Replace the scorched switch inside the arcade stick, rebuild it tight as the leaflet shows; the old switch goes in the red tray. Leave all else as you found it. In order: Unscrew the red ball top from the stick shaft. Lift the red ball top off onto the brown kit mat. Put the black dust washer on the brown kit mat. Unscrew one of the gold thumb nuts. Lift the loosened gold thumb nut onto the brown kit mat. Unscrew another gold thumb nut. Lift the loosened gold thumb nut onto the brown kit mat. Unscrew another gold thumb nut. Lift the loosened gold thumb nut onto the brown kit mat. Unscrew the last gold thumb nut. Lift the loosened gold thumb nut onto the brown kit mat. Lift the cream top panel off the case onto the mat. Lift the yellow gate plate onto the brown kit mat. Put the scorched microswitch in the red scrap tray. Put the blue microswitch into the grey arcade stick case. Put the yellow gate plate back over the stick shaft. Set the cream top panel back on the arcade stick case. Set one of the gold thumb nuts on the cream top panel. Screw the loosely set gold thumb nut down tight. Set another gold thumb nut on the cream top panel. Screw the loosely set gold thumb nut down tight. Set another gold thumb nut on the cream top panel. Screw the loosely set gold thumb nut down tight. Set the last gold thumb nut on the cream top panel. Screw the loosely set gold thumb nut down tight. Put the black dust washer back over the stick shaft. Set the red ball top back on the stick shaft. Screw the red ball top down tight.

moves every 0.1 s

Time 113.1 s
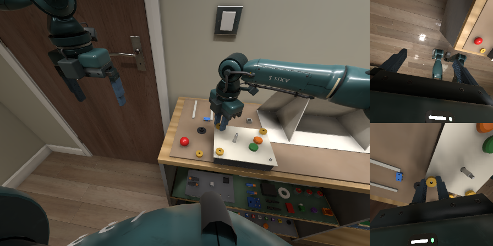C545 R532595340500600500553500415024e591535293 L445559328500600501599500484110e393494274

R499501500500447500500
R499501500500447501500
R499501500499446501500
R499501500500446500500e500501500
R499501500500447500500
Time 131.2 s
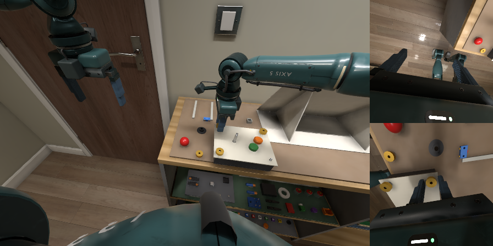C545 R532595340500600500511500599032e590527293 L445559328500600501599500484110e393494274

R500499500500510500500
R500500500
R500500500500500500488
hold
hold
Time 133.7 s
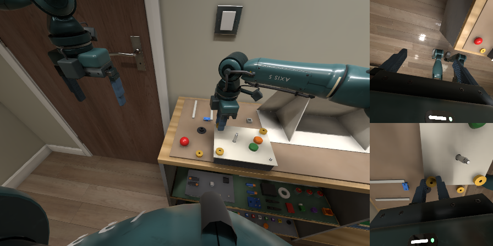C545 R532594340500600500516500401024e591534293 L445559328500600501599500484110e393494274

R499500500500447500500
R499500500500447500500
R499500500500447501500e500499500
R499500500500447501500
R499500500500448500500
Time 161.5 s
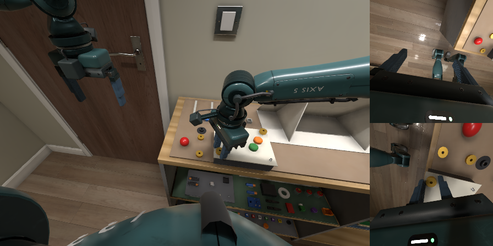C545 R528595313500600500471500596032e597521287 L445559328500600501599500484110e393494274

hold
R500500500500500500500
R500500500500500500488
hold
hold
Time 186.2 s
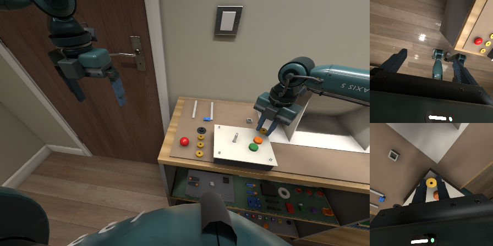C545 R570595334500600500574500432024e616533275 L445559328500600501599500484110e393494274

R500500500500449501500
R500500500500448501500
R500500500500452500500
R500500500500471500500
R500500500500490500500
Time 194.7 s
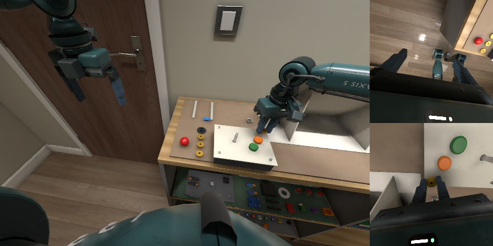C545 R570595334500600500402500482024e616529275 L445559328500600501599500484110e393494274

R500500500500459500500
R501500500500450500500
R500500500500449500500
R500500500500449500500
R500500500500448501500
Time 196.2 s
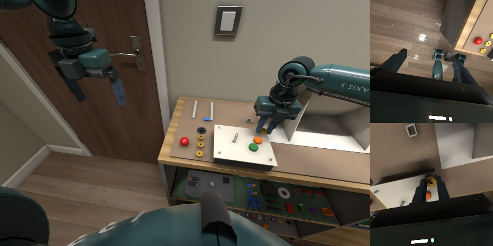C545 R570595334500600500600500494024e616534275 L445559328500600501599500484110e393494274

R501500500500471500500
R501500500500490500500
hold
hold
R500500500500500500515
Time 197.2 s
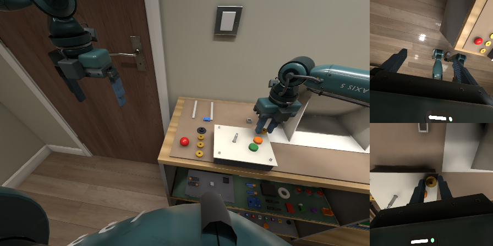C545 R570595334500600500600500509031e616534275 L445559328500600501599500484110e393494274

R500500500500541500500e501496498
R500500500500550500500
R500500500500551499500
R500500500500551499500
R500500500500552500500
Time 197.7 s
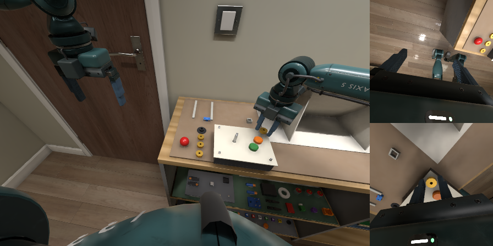C545 R570595334500600500562500422031e616533275 L445559328500600501599500484110e393494274

R500500500500552500500e500494499
R500500500500551500500
R500499500500551500500
R500500500500551500500
R500500500500551499500
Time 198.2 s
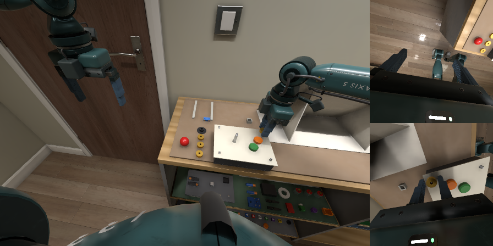C545 R570595334500600500470500405031e616531275 L445559328500600501599500484110e393494274

R500500500500551499500
R500500500500552500500
R500500500500552500500e499495500
R500500500500551500500
R500500500500547500500
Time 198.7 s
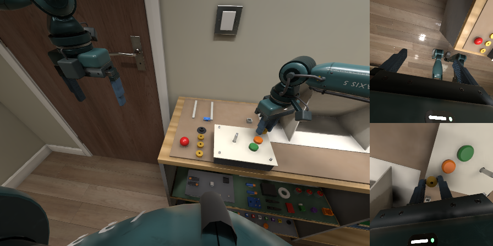C545 R570595334500600500407500463031e616530275 L445559328500600501599500484110e393494274

R500500499500529500500
R500500500500510500500
R500500500
R500500500499500500489
hold
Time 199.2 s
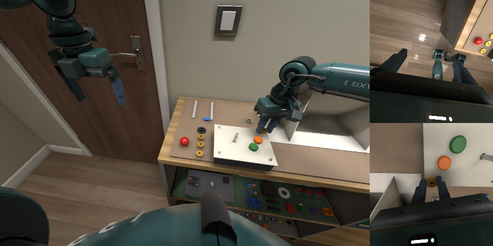C545 R570595334500600500401500489025e616530275 L445559328500600501599500484110e393494274

hold
hold
R500500500501496500500
R500500500501478500494
R500500500500459500500
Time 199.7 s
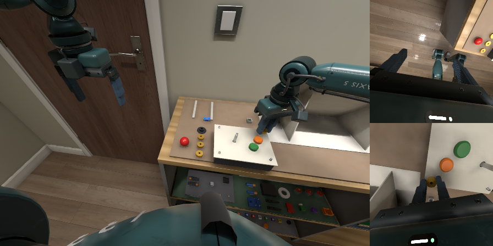C545 R570595334500600500403500475024e616530274 L445559328500600501599500484110e393494274

R500500500500450500500e500500500
R500500500500449500500
R500500500500449500500
R500500500500449500500
R500500500500449500500
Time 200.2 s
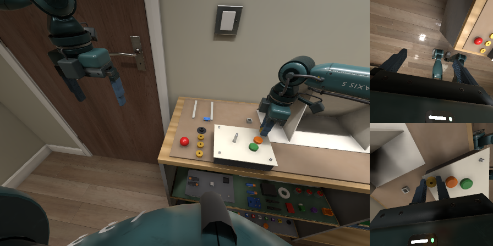C545 R570595334500600500475500403024e616531275 L445559328500600501599500484110e393494274

R500500500500449501500e501500499
R500500500500448501500
R500500500500448501500
R500500500500449500500
R500500500500449500500
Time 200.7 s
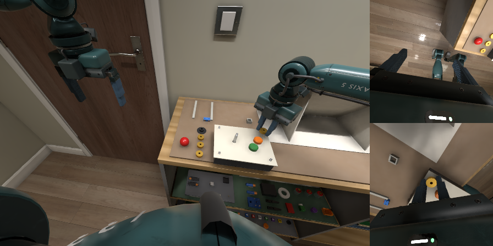C545 R570595334500600500559500419024e616533275 L445559328500600501599500484110e393494274

R500500500500448501500
R501500500500449501500e500499500
R500500500500449500500
R500500500500452500500
R500500500500470500500
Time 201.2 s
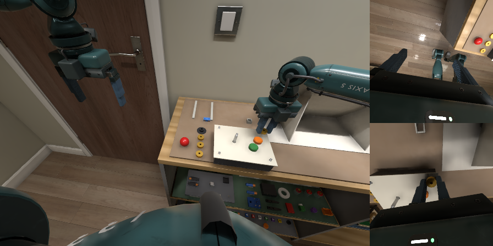C545 R570595334500600500600500508024e616534275 L445559328500600501599500484110e393494274

hold
hold
hold
R500499500
R500497500
R500496500
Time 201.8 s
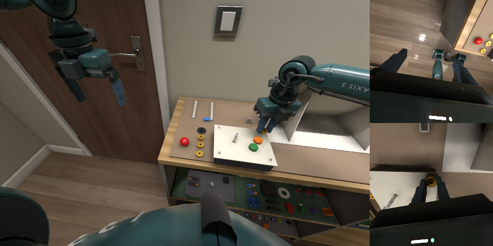C545 R570594334500600500599500511024e616534275 L445559328500600501599500484110e393494274

R500495500
hold
R500498500
hold
hold
hold
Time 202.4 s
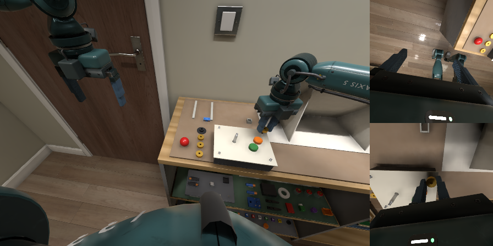C545 R570593334500600500599500511024e616533275 L445559328500600501599500484110e393494274

R495492505500502500500
R488485512500506500500
R477487523500511500500
R470496531500515500500
R471509529501514500500
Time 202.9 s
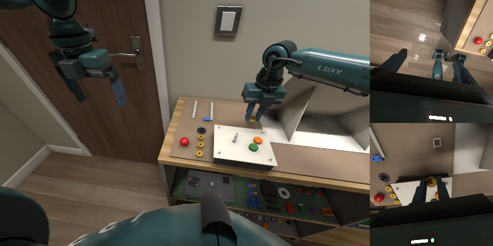C545 R559589345500600499600500493024e607531283 L445559328500600501599500484110e393494274

R478519522501511500500
R489525512501506500500
R497528503
R500529499
R500526499500500500500e498509502
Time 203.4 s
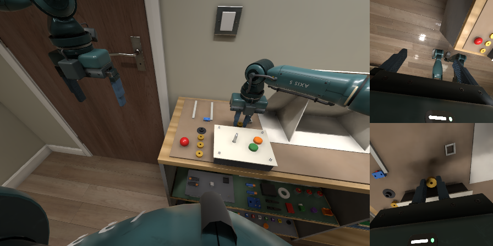C545 R555603349500600500599500485024e600538289 L445559328500600501599500484110e393494274

R500519500
R500511500
R500506500
R500502500500500500515
R500501500500500500509
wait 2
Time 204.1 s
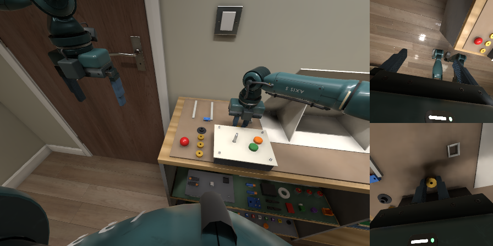C545 R555607349500600500599500485024e599540289 L445559328500600501599500484110e393494274

hold
hold
hold
hold
R500487500
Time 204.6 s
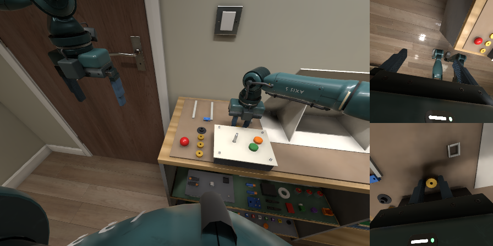C545 R555607349500600500599500485033e599540289 L445559328500600501599500484110e393494274

R500473500
R500463498500502500500
R501460492500505500507
R501463476500513500500
R501470460499521500500
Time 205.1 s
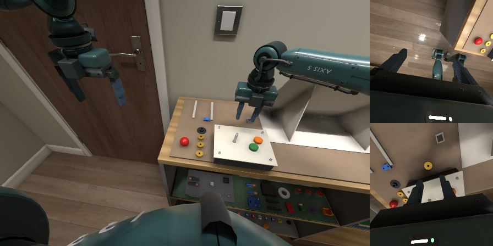C545 R555587341500600501596500471040e603531286 L445559328500600501599500484110e393494274

R503476450499526500500
R502483447500529500500e527485472
R502498453499526500500
R501513463499519500500
R501523480499511500500
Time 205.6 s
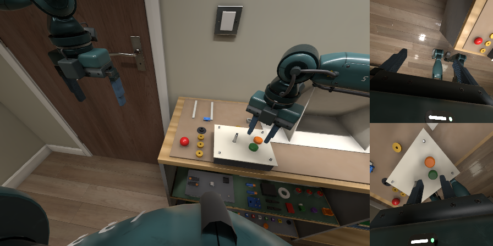C545 R556584319500600501576501435040e616526273 L445559328500600501599500484110e393494274

R500525493
R500516499
R500505500
hold
hold
R499507501
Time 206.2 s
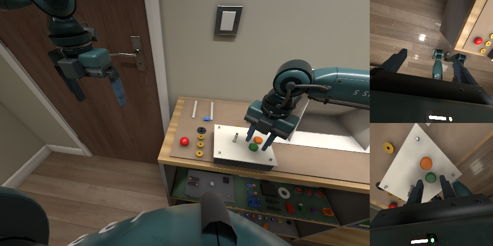C545 R556591317500600500573500432040e617529273 L445559328500600501599500484110e393494274

R499514501
R500513501
R500508500
R500504500
R500501500
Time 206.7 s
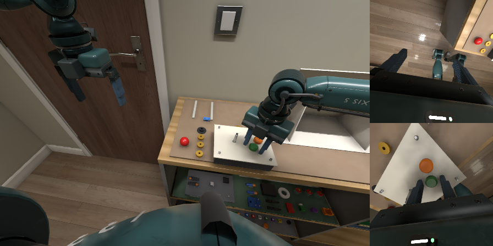C545 R556596318500600500573500432040e617532274 L445559328500600501599500484110e393494274

hold
R500500500500500500460
hold
R500500500
hold
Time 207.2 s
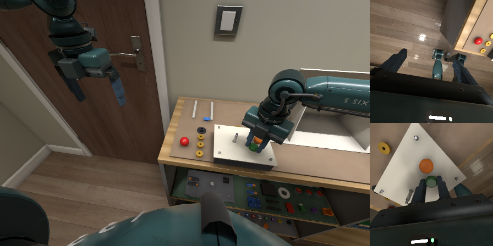C545 R556596318500600500573500432026e617532274 L445559328500600501599500484110e393494274

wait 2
R500496500
R500491500
R500486500
R500482500
R500480500
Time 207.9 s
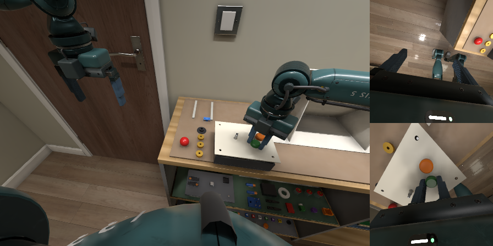C545 R556592318500600500573500432026e617529273 L445559328500600501599500484110e393494274

R500479500e499488498
R502478500
R506478499
R522484494
R539492489
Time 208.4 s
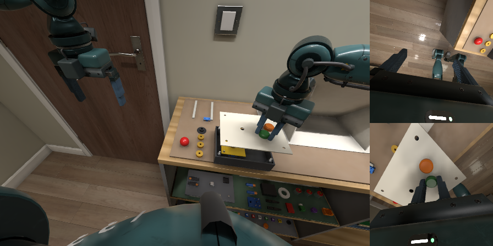C545 R561580316500600500573500432026e620525269 L445559328500600501599500484110e393494273

R551498485
R556501484499500499500
R557503484e521508457
R557505484
R554507485500499499500
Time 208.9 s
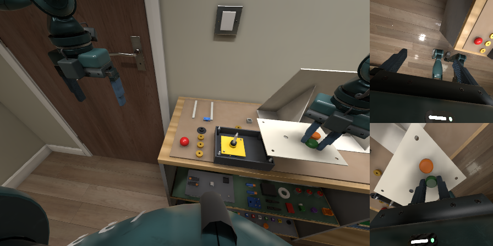C545 R591580308500600500573499432026e633530246 L445559328500600501599500484110e393494274

R548512486
R531521491
R513529496
R504532499
R501531500
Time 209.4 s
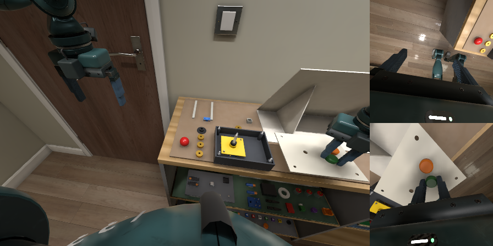C545 R606593304501600499574498433026e636536235 L445559328500600501599500484110e393494274

R499530500
R499528500
R500521500
R500513500e499500502
R499506500e500496500
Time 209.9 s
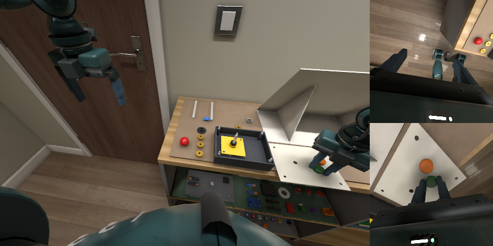C545 R606606304502600499574498433026e635539237 L445559328500600501599500484110e393494274

R499501500500500500515e500499501
R500501500500500500514
hold
hold
hold
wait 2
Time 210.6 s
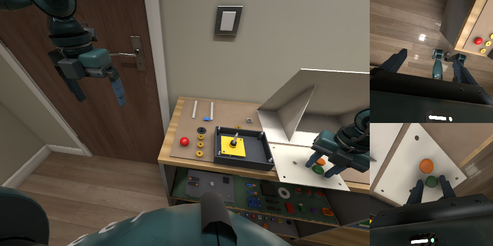C545 R606607304502600499574498433040e635539237 L445559328500600501599500484110e393494274

R498486500
R492473502500500500496
R476470509
R459473514500499500500
R449477517500498500500e487484540
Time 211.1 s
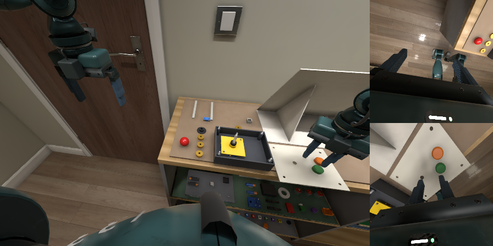C545 R598596307502600500574499433036e634535243 L445559328500600501599500484110e393494274

R445480519500498501500
R444481519500498501500
R443481518
R444481519500499501500
R444482519500498501500e466484541
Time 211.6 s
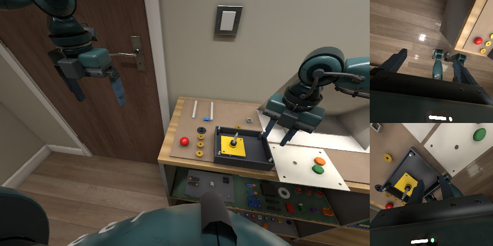C545 R564584317501600499576499436036e621527268 L445559328500600501599500484110e393494274

R445485518501498501500
R449493517501498501500
R467514511
R486533505
R497537501
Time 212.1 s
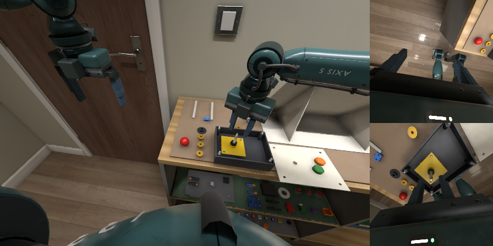C545 R543587324500600500578500438036e606527283 L445559328500600501599500484110e393494274

R500530499
R501516499
R501505500
hold
hold
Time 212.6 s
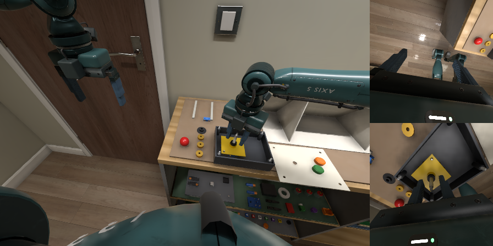C545 R542595324500600500578500438036e606531284 L445559328500600501599500484110e393494274

R500506500
R500512500
R500514501
R500512501
R500509500
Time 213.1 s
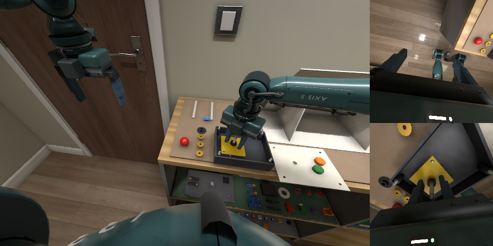C545 R542601325500600500578500438036e606533284 L445559328500600501599500484110e393494274

R500505500e500499500
R500502500
hold
hold
R500500500500500500483
hold
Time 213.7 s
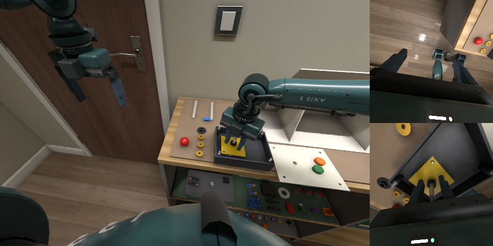C545 R542602325500600500578500438031e605533285 L445559328500600501599500484110e393494274

hold
hold
hold
hold
R500500500500500500496
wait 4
R500496500
R500491500
R501485500
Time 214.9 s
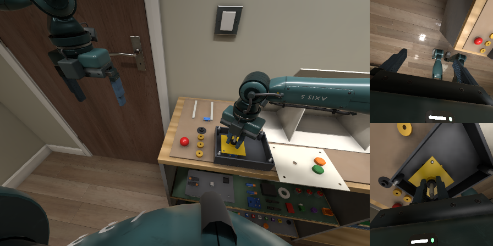C545 R542600325500600500578500438022e605533284 L445559328500600501599500484110e393494274

R500480500
R500476500
R500474500
R500473500
R500473500
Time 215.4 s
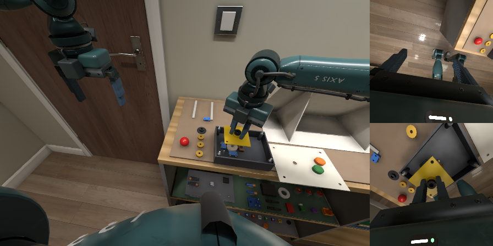C545 R543588324500600500578500438022e606527283 L445559328500600501599500484110e393494274

R501473502
R501475506
R504487522e491493505
R508501539
R510515550
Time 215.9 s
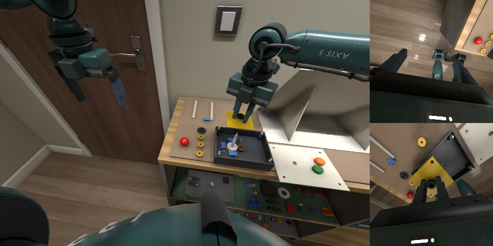C545 R544578334500600500578500438022e602523285 L445559328500600501599500484110e393494274

R511525554
R511528556
R511529554
R509532544
R506535531
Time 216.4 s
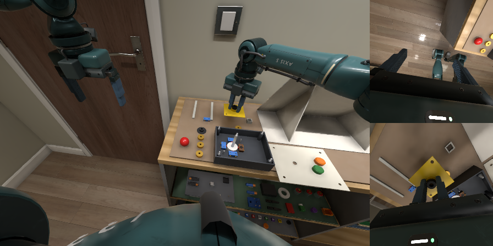C545 R550593362499600499578500437022e585534295 L445559328500600501599500484110e393494274

R504535517
R502532505501499499500
R500524500
R499515500
R499507500
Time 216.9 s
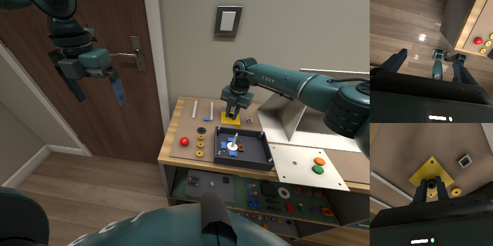C545 R551607366500600500579500438022e580543297 L445559328500600501599500484110e393494274

R500502500500500500515
R500501500500500500514
hold
hold
hold
hold
